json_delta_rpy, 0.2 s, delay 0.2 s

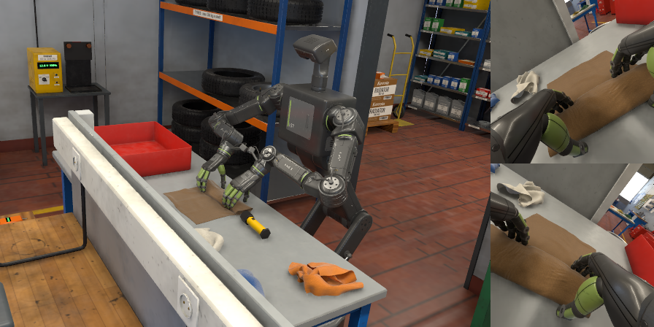R 443 -78 868, 5 18 -98, 100 6 6, 79, tips 15 1 125, 21 94 126, 4 96 126, -13 92 122, -28 93 108. L 425 68 869, 6 -17 -98, -100 -5 -5, 78, tips 15 -2 124, 21 -94 125, 4 -95 125, -13 -93 122, -27 -93 108. Base. Camera 1341 1493 1670, -52 -78 -36, -85 53 8

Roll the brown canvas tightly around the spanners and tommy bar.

{"right": {"position": {"x": -1.9, "y": -0.2, "z": 0.2}, "rotation": {"roll": -0.1, "pitch": 0.2, "yaw": 0.0}, "grip": 0.74, "index": {"index_x": 0.0, "index_y": -2.3, "index_z": 0.0}, "middle": {"middle_x": 0.0, "middle_y": -2.0, "middle_z": 0.1}, "ring": {"ring_x": 0.0, "ring_y": -2.7, "ring_z": -0.1}, "little": {"little_x": -0.1, "little_y": -1.9, "little_z": 0.7}}, "left": {"position": {"x": -1.3, "y": -0.1, "z": -0.1}, "rotation": {"roll": -0.1, "pitch": 0.1, "yaw": 0.0}, "grip": 0.72, "thumb": {"thumb_x": 0.1, "thumb_y": -0.3, "thumb_z": -0.7}, "index": {"index_x": 0.0, "index_y": 1.6, "index_z": 0.1}, "middle": {"middle_x": 0.2, "middle_y": 4.0, "middle_z": -0.5}, "ring": {"ring_x": 0.0, "ring_y": 1.4, "ring_z": -0.1}}}
